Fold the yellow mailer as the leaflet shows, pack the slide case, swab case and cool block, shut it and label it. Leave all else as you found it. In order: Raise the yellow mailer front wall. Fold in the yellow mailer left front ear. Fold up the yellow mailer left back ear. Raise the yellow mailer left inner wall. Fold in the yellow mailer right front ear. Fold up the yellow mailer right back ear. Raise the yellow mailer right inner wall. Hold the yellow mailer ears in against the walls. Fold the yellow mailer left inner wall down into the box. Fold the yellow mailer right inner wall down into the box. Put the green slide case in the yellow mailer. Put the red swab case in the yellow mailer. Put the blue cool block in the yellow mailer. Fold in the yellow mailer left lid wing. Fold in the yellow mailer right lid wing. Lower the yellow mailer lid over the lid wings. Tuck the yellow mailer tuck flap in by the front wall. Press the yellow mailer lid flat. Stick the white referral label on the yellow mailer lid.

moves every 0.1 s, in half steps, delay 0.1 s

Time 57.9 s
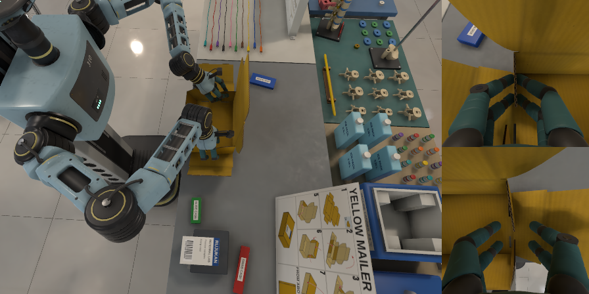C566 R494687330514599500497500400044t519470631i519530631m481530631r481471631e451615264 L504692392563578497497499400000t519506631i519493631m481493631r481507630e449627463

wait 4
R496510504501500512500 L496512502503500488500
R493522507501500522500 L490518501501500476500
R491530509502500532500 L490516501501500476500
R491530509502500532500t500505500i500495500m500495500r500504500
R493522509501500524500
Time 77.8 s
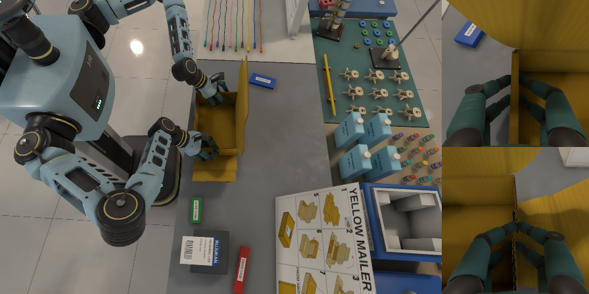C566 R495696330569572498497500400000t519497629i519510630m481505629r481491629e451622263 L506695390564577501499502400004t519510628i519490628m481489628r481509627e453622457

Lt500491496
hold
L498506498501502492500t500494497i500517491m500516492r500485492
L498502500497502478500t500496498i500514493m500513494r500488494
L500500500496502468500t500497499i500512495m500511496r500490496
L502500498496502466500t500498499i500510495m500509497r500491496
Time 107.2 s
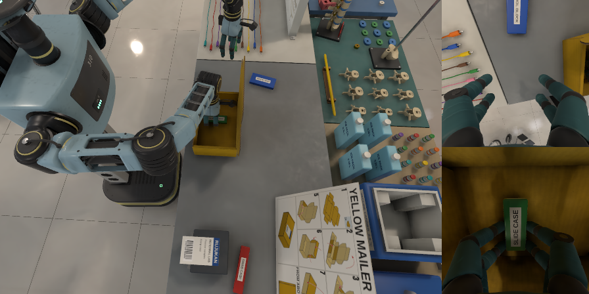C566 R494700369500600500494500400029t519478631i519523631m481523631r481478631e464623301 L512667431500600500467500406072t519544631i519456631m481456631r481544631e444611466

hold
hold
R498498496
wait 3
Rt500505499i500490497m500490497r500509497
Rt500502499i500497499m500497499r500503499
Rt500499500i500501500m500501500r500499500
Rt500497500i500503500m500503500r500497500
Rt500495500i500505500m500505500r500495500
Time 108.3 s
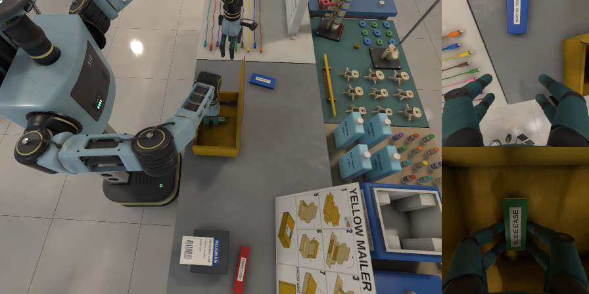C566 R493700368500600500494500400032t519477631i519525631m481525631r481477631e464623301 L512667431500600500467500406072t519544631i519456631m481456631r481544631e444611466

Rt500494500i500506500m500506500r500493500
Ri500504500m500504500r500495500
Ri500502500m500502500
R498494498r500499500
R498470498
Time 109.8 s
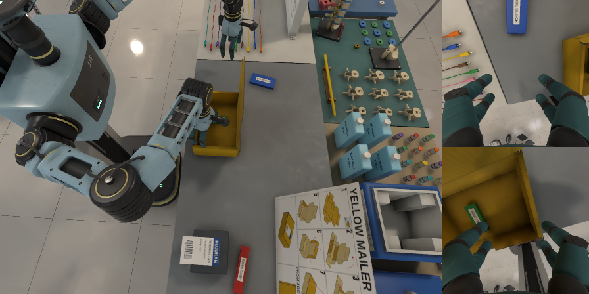C566 R488676342501600501463501407085t519449631i519550631m481550631r481451631e455609273 L513667431500600500467500406072t519544631i519456631m481456631r481544631e444611466

R495492337498560502500e415508393
R511496338498560502500
R524500338498562502500
R536504341498562502500
R540508340498562502500
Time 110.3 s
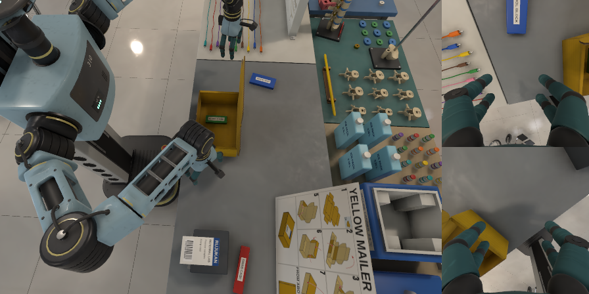C566 R490675305501600501425501434093t519445631i519555631m481554631r481446631e438611251 L512667431500600500467500406072t519544631i519456631m481456631r481544631e444611466

R544508342498562500500
R544508342498562500500e469516477
R546508342498562500500e482508488
R546508342498562500500
R546508342498562498500
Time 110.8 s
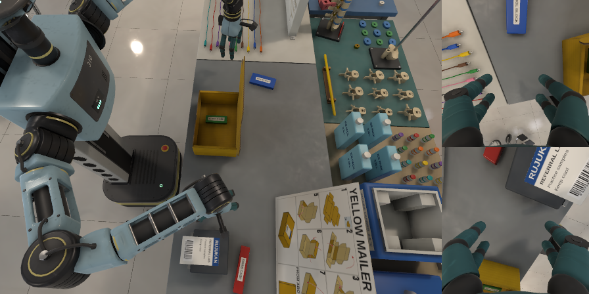C566 R500676273500600501404500473093t519445631i519555631m481554631r481446631e429616244 L512667431500600500467500406072t519544631i519456631m481456631r481544631e444611466

R546508342498562498500
R546508342496562498500
R543506350496558500500
R530504394496542500500
R513502442
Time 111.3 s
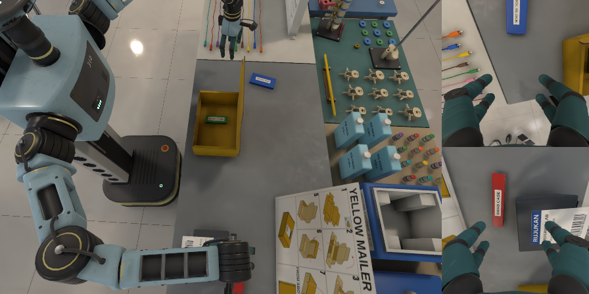C566 R510678241499600501401499516093t519445631i519555631m481554631r481446631e432617246 L512667431500600500467500406072t519544631i519456631m481456631r481544631e444611466

hold
hold
hold
hold
hold
hold
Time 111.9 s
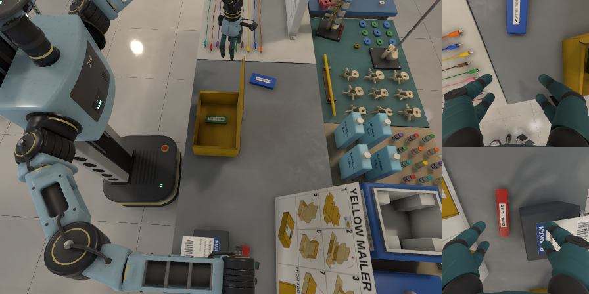C566 R511678236500600500402500522093t519445631i519555631m481554631r481446631e435618247 L512667431500600500467500406072t519544631i519456631m481456631r481544631e444611466

R498498504
hold
hold
hold
hold
B504500500
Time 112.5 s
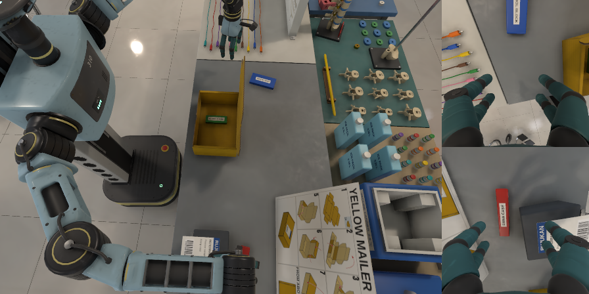C566 R511678237500600500402500522093t519445631i519555631m481554631r481446631e435618248 L512667431500600500467500406072t519544631i519456631m481456631r481544631e444611466

B514500500
B526500500
R506504501500500500500 B533500500
B531500500
B521500500
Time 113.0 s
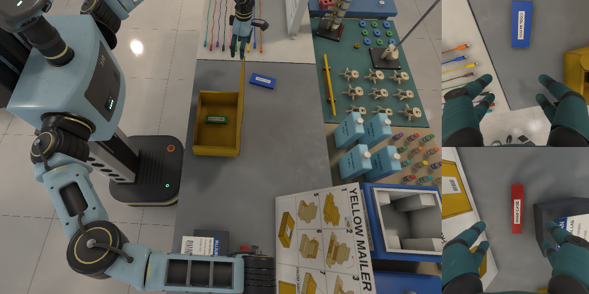C566 R521678237500600500402500522093t519445631i519555631m481554631r481446631e445618248 L522667431500600500467500406072t519544631i519456631m481456631r481544631e454611466

hold
hold
hold
hold
hold
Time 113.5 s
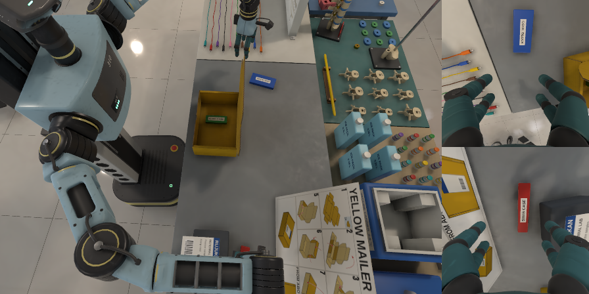C566 R525677237501600500402501522093t519445631i519555631m481554631r481446631e449618247 L526666431500600500467500406072t519544631i519456631m481456631r481544631e459611467

hold
hold
hold
R500522500
R506548497
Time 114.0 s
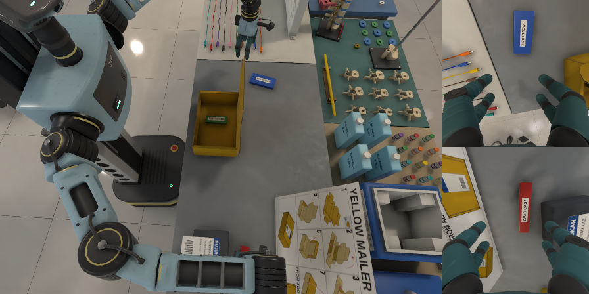C566 R526678237500600500402500522093t519445631i519555631m481554631r481446631e450618247 L527667431500600500467500406072t519544631i519456631m481456631r481544631e459611466

R506568497500502500500
R504574498
R500570498
R498566500
R498556502
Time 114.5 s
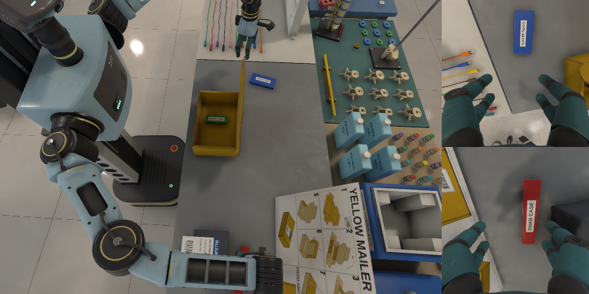C566 R527691236500600500403500523093t519445631i519555631m481554631r481446631e452623249 L527667431500600500467500406072t519544631i519456631m481456631r481544631e459611466

R498548502
R496530502
R496514500
hold
hold
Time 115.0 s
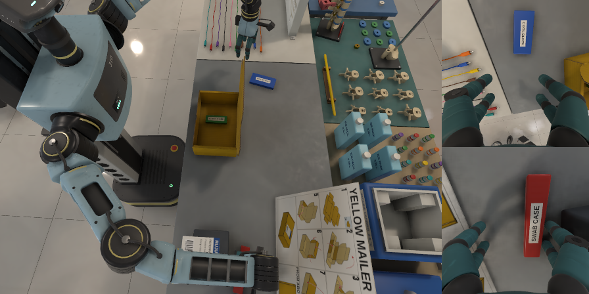C566 R527700236500600500403500523093t519445631i519555631m481554631r481446631e453626250 L527667431500600500467500406072t519544631i519456631m481456631r481544631e459611466

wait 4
R498496502
hold
hold
hold
R496500500t500501500m500499500r500501500
R496502500t500504501i500494501m500493501r500506501
Rt500505500i500495500m500495500r500505500
R498500502t500505500
Rt500501500i500499500m500498500
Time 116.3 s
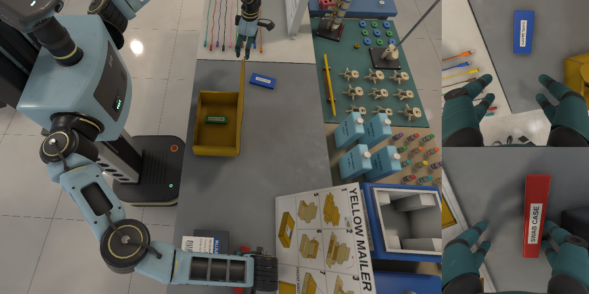C566 R527700236500600500403500523087t519448632i519551632m481550631r481449632e453627249 L527667431500600500467500406072t519544631i519456631m481456631r481544631e459611466

Rt500505500i500492500m500491500r500508500
Rt500501500i500499500m500501500r500500499
Rt500503500i500497500m500499500r500502500
Rt500503500i500496500m500495500r500505500
Rt500504500i500497500m500497500r500503500
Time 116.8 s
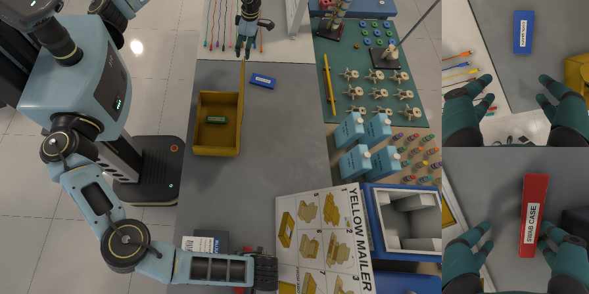C566 R527701236500600500403500523078t519453631i519547631m481546631r481454631e453627250 L527667431500600500467500406072t519544631i519456631m481456631r481544631e459611466

Rt500502500i500496500m500495500r500506500
Rt500502500i500499500m500500499r500501500
Rt500503500i500495500m500495500r500505500
Ri500497500m500498500r500501500
Rt500503500i500495500m500494500r500506500
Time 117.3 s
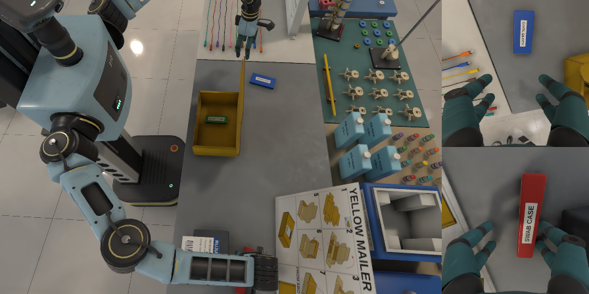C566 R527701236500600500403500523069t519457631i519542631m481541631r481459631e453627250 L527667431500600500467500406072t519544631i519456631m481456631r481544631e459611466

Rt500504500m500497500r500502500
Rt500503500i500496500m500495500r500505500
Ri500498500m500499500r500501500
Rt500503500i500495500m500495500r500505500
Rt500503500i500497500m500499500r500502500
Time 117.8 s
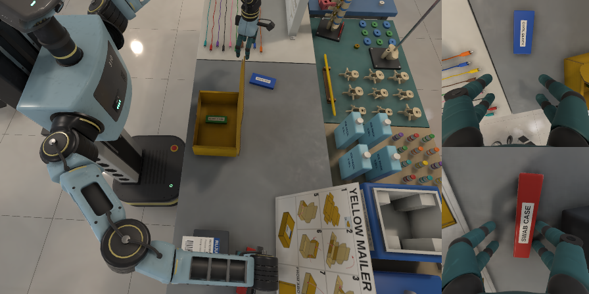C566 R527701236500600500403500523061t519461631i519538631m481537631r481463631e453627250 L527667431500600500467500406072t519544631i519456631m481456631r481544631e459611466

Rt500503499i500495499m500494499r500506499
Rt500504500i500497500m500497500r500503500
Rt500503500i500495500m500495500r500505500
Rt500503500i500499500m500500501r500500501
Rr500499500
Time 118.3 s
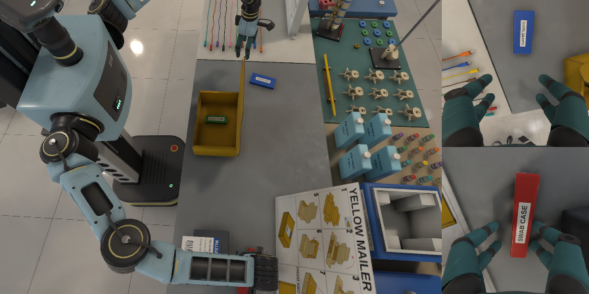C566 R527701236500600500403500523050t519466631i519532631m481532631r481469631e453627250 L527667431500600500467500406072t519544631i519456631m481456631r481544631e459611466

Ri500499500m500499500r500501500
Rt500503500i500493499m500493499r500507499
Ri500497500m500498500r500502500
Rt500504499i500495499m500495499r500505499
Rt500504500i500498500m500499500r500501500
Ri500495499m500495499r500505499
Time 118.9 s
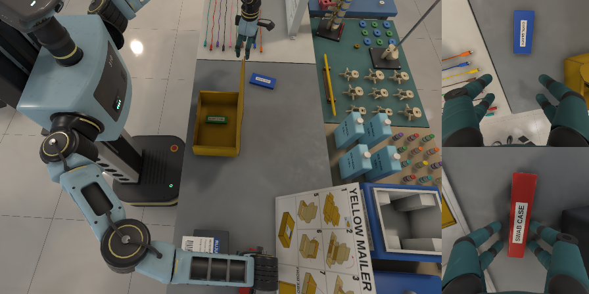C566 R527701236500600500403500523041t519471631i519528631m481528631r481472631e453627250 L527667431500600500467500406072t519544631i519456631m481456631r481544631e459611466

Ri500499501m500500501r500500501
Rt500502500i500495500m500495500r500505500
Rt500500501i500501500m500501500r500498500
Rt500499500m500501500r500499500
Rt500499500
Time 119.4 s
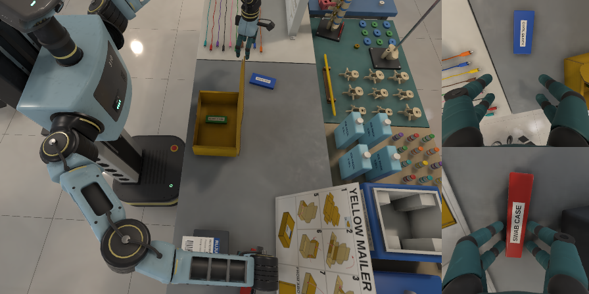C566 R527701236500600500403500523035t519473631i519525631m481525631r481475631e453627250 L527667431500600500467500406072t519544631i519456631m481456631r481544631e459611466

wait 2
Rt500505500i500496500m500495500r500504500
hold
Rt500505500r500504500
Rt500505500i500496500m500495500r500504500
Rt500505500i500496500m500495500r500504500
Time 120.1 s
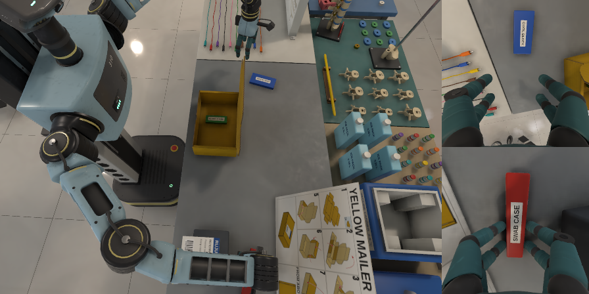C566 R527701236500600500403500523030t519477631i519524631m481523631r481477631e453627250 L527667431500600500467500406072t519544631i519456631m481456631r481544631e459611466

Rt500502500i500501500m500498500r500499500
Rt500502499i500496499m500495499r500505499
Rt500506498i500490497m500490497r500510497
R498490500t500508497i500486496m500486495r500514496
R498444500
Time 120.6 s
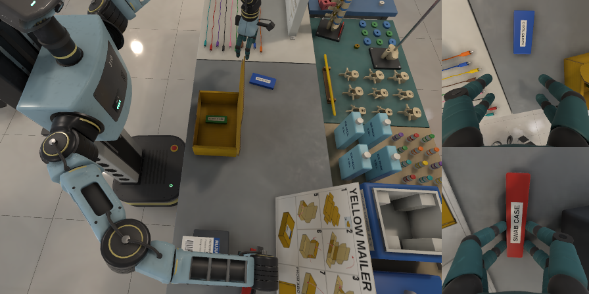C566 R527701236500600500403500523026t519480631i519522631m481520631r481478631e453627250 L527667431500600500467500406072t519544631i519456631m481456631r481544631e459611466

R496394504500498500500
R486362520500490500500m500488496
R474360539500480500500
R454398576500460500500e453460473
R438440610500440502500
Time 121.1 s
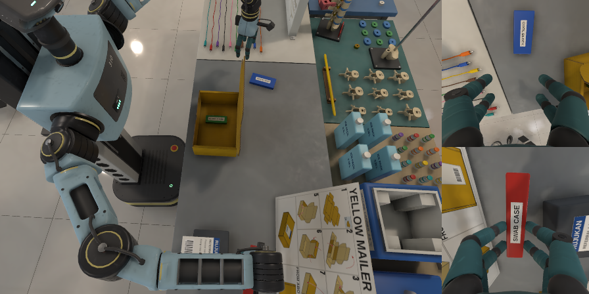C566 R525679240501600500401501516025t519480631i519522631m481520631r481479631e449620247 L527667431500600500467500406072t519544631i519456631m481456631r481544631e459611466

R425476634500428502500
R418492642500422502500
R416496647500420502500
R416498647500420502500
R417500649500420502500
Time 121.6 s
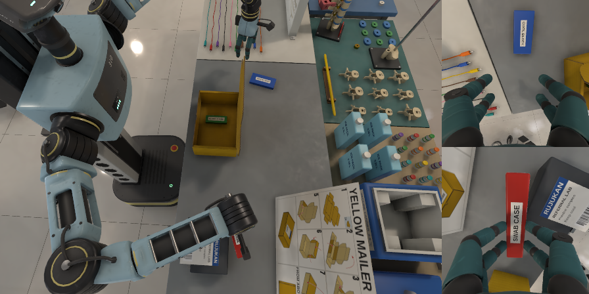C566 R510674267501600499406501465025t519480631i519522631m481520631r481479631e438618241 L527667431500600500467500406072t519544631i519456631m481456631r481544631e459611466

R417500649502420502500e507488505
R414500647502420502500
R414500647502420504500
R419500648502422504500
R429500651502424502500
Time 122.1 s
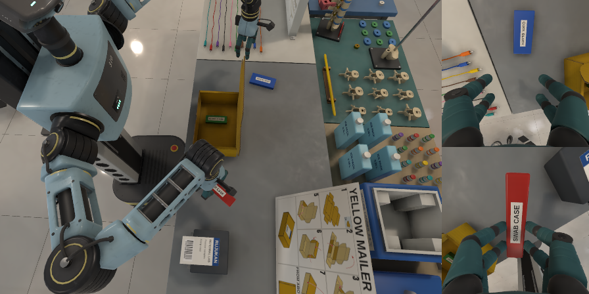C566 R493674297501600499440500420025t519480631i519522631m481520631r481479631e439616242 L527667431500600500467500406072t519544631i519456631m481456631r481544631e459611466

R451504655502434502500
R476506660502446502500e608464594
R499508665502458502500e615468620
R511510668502466502500e608476632
R517510667502468500500e595488642 L498500500
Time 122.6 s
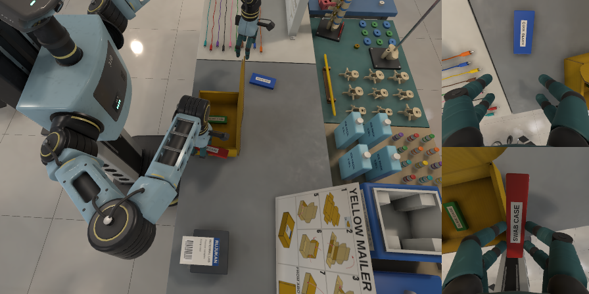C566 R487675330500600499478499402025t519480631i519522631m481520631r481479631e458609257 L527667431500600500467500406072t519544631i519456631m481456631r481544631e459611466

R516510657502470500500
R511508613504478500500
R503504564
hold
hold
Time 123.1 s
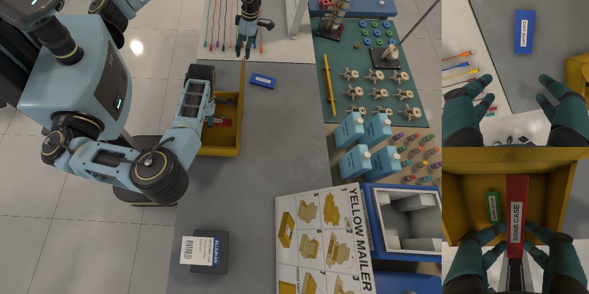C566 R490676355500600499494499400025t519480631i519522631m481520631r481479631e472608281 L527667431500600500467500406072t519544631i519456631m481456631r481544631e459611466

hold
hold
hold
R498500498
R500500496
hold
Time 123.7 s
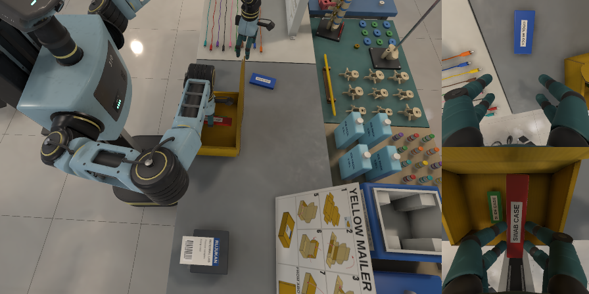C566 R490676355500600500494500400025t519480631i519522631m481520631r481479631e472608281 L527667431500600500467500406072t519544631i519456631m481456631r481544631e459611466

R500500496
hold
R498500498
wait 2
R508538499
R516576498
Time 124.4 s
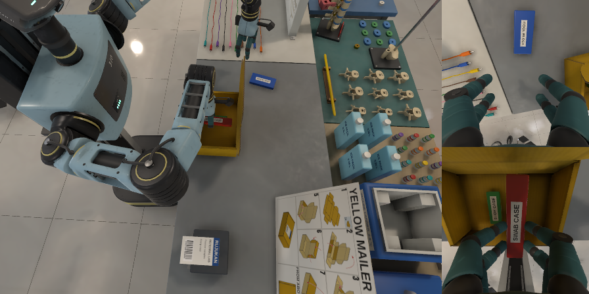C566 R490677355500600500494500400025t519480631i519522631m481520631r481479631e472608281 L527667431500600500467500406072t519544631i519456631m481456631r481544631e459611466

R514606498
R508610497
R500590498
R498564498
R498534498
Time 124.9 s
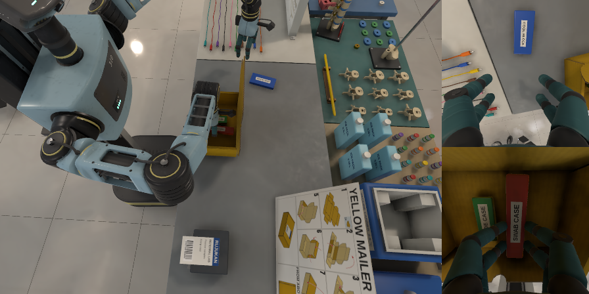C566 R493695354500600500494500400025t519480631i519522631m481520631r481479631e475617283 L528667431500600500467500406072t519544631i519456631m481456631r481544631e459611466

hold
hold
R498502498
hold
hold
Rt500503499i500494498m500494498r500507498
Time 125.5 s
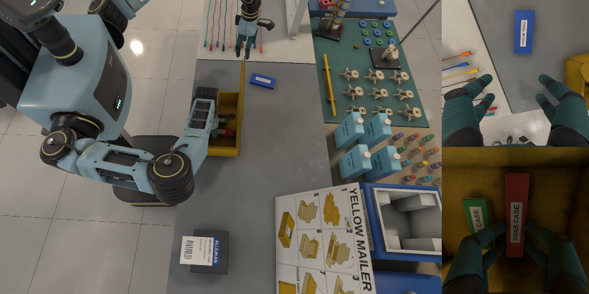C566 R492700354501600500494500400025t519480630i519521630m481520631r481479631e476619284 L527667431500600500467500406072t519544631i519456631m481456631r481544631e459611466

Rt500501500i500501500m500501500r500500499
Rt500498500i500502500m500502500r500498500
Rt500496500i500504500m500504500r500496500
Rt500495500i500504500m500504500r500495500
Rr500496500
Rt500497500m500504500
hold
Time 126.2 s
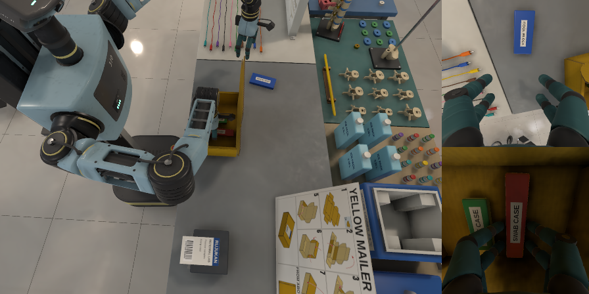C566 R492700354500600500494500400036t519474631i519527630m481526631r481473631e476619284 L527667431500600500467500406072t519544631i519456631m481456631r481544631e459611466

R498484500t500498500
R498456500i500501501e496474498
R494418499
R486384500
R482372480500518502500 L513510488
R483376444503550506500 L539530473
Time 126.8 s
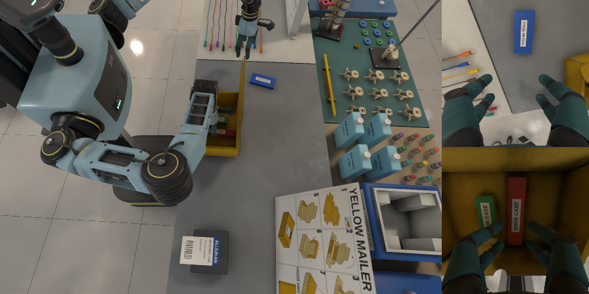C566 R492689355501600500494500400039t519473631i519528631m481528631r481473631e474613282 L527667431500600500467500406072t519544631i519456631m481456631r481544631e459611466

R489388409503578508500t500501500i500497499m500497499r500502499 L564550458
R491396390505596509500t500504499i500492498m500492498r500507498 L576564447500498498500
R491400384505602509500t500501500i500498499m500498500r500501500e422470400 L568576448
R489400385505604511500t500504500i500494499m500494499r500506500e415476405 L551590454
R497402390505604511500t500500501i500499501m500500501r500500501e418484419 L528580467
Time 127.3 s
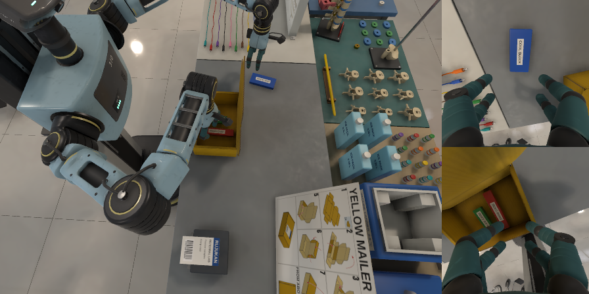C566 R490665338498600504446502416032t519475630i519523630m481523630r481476630e463604265 L539677424499600500468499405073t519544631i519456631m481456631r481544631e469616454

R515404400505606511500t500504500i500494499m500494499r500506499e430490438 L512554481
R547416422505600509500t500500501i500502501m500502501r500498501e463488474
R587436456503588510500e506482513
R619454486503574508500e542478549
R640466508503566506500t500499500
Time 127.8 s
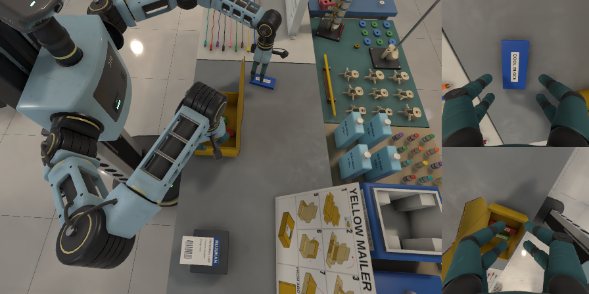C566 R496646320496599512404500473029t519476631i519522631m481522631r481478631e451601254 L543688419500600500468500405073t519544631i519456631m481456631r481544631e473621448

R620476512502552504500
R574486510m500501500
R530494503
R508496499500506498500
hold
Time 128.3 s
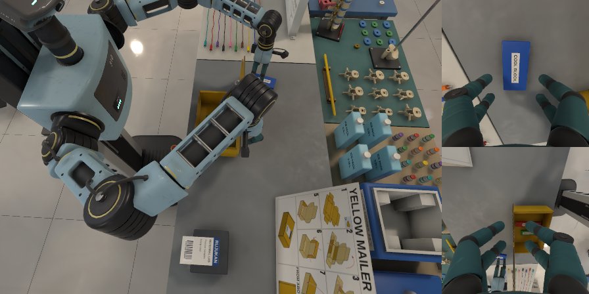C566 R517642321496599514400496505032t519476631i519524631m481524631r481476631e460598265 L544688419500600500468500405073t519544631i519456631m481456631r481544631e473621448

R500500500
L498504500t500499500i500501500r500499500
L498522500500502500500t500495500i500507500m500506500r500494500
L496540500t500499500i500501500m500500499r500500499
L496550502500502500500t500495500i500506500m500506500r500494500
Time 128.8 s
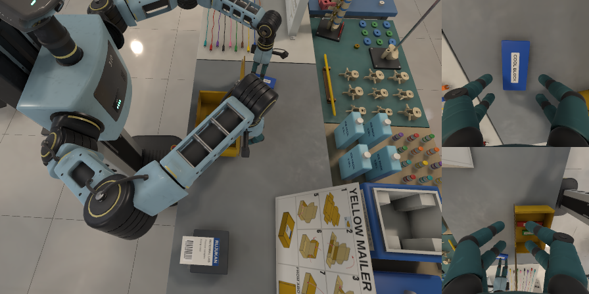C566 R517642321497599514400496506032t519476631i519524631m481524631r481476631e460598265 L543689419500600500468500405072t519544631i519456631m481456631r481544631e473622448

L496548500500502500500t500501500i500498500m500499500r500501500
L498542500r500501500
L498536500
L498526500
hold
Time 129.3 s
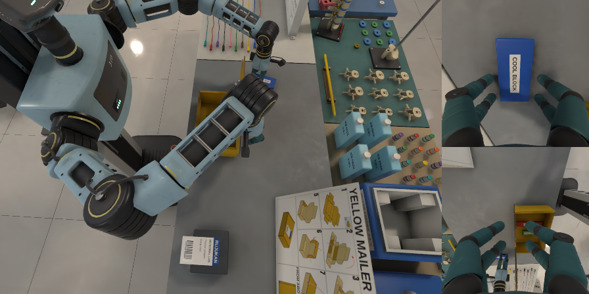C566 R517642321497599514400496506032t519476631i519524631m481524631r481476631e460598265 L543698419500600500467500406067t519542631i519458631m481459631r481541631e473626447

L496504500
hold
hold
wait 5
Lt500495500i500505500m500504500r500495500
hold
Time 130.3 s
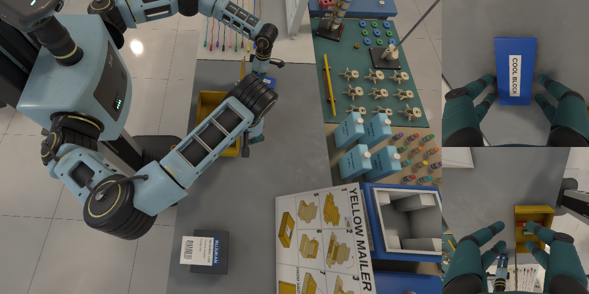C566 R517642321497599514400496506032t519476631i519524631m481524631r481476631e460598265 L543701419500600500467500406069t519542631i519457631m481458631r481542631e473627447

Lt500495500i500505500m500504500r500495500
Lt500495500i500505500m500505500r500495500
Lt500495500i500505500m500505500r500495500
Lt500495500i500505500m500505500r500495500
Lt500495500i500505500m500505500r500495500
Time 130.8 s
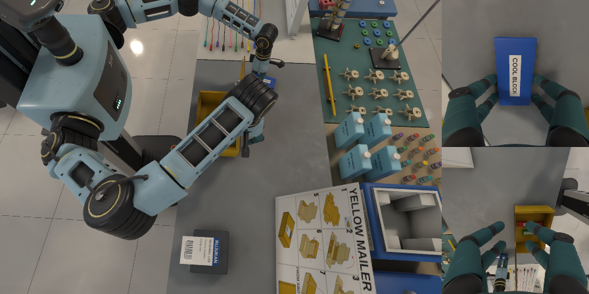C566 R517642321497599514400496506032t519476631i519524631m481524631r481476631e460598265 L543701419500600500467500406054t519534631i519464631m481464631r481535631e473627447

Lt499500500i500500499m500501500r500495500
Lt500498500i500504500m500504500
Lt500494499i500510498m500510498r500491498
Lt500490498i500516497m500516497r500487497
hold
L490470503500498500500i500514498r500487498
L477424509500494500500t500492499
L448398518500484500500
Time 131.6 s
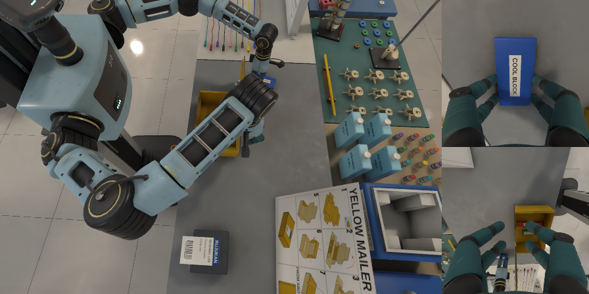C566 R517642321497599514400496506032t519476631i519524631m481524631r481476631e460598265 L543700420500600500467500406050t518532631i519466631m481466631r481532631e473627447

L407402533500472500500
L372424541500464500500e418448610
L350442540500462500500
L340454523498468502500
L337460501
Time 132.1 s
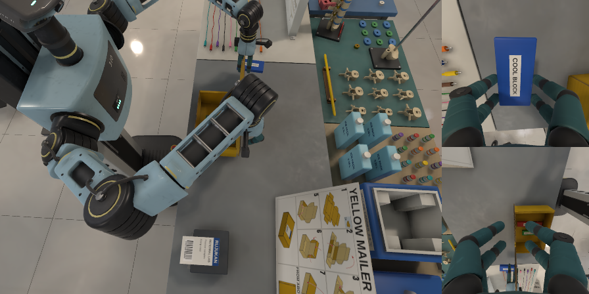C566 R517642321497599514400496506032t519476631i519524631m481524631r481476631e460599265 L525683426502600500485500401050t519533631i519466631m481466631r481533631e460616467

L342462472498490504500
L353466445
L383474411e496480498
L423484378e547464456
L459492352
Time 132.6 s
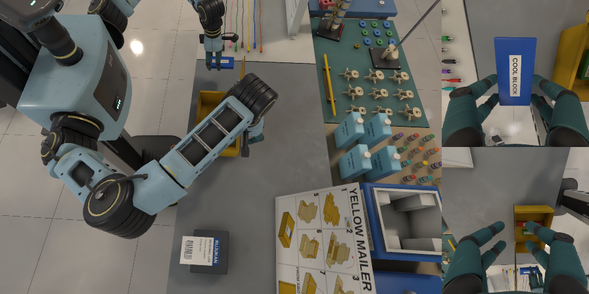C566 R517641321497599514400496506032t519476631i519524631m481524631r481476631e460599265 L494675419502600500494500400050t519533631i519466631m481466631r481533631e445614478

L481498337
L491502332
L497506331
L500508329e582488356
L502510329e569496347
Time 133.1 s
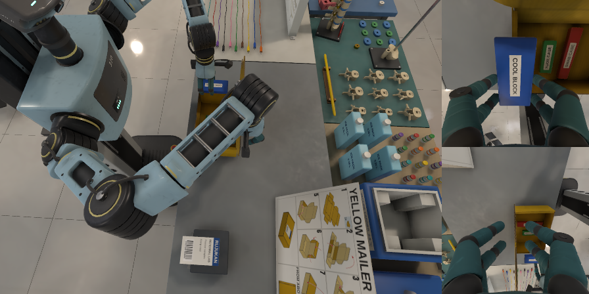C566 R517642321497599514400496506032t519476631i519524631m481524631r481476631e460599265 L490675387500600501494501400050t519533631i519466631m481466631r481533631e464607458

L502510359e548502372
L500506409
hold
hold
hold
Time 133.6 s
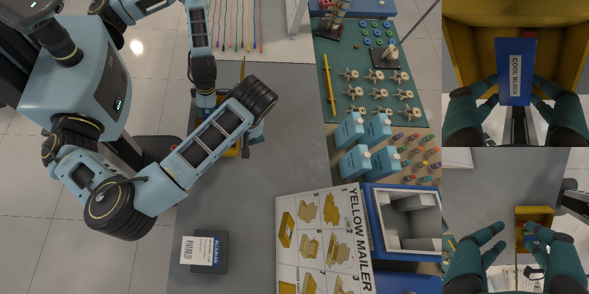C566 R517642321497599514400496506032t519476631i519524631m481524631r481476631e460599265 L491677362500600501494501400050t519533631i519466631m481466631r481533631e474607435

hold
L508532497
L516564496
L514588496
L508590499
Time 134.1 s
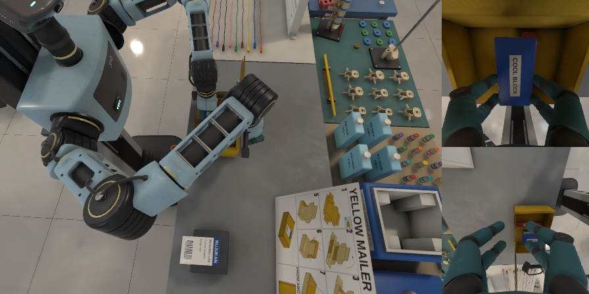C566 R517642321497599514400496506032t519476631i519524631m481524631r481476631e460599265 L492681361500600500494500400050t519533631i519466631m481466631r481533631e475609434

L500574500
L498552502
L496528502
hold
hold
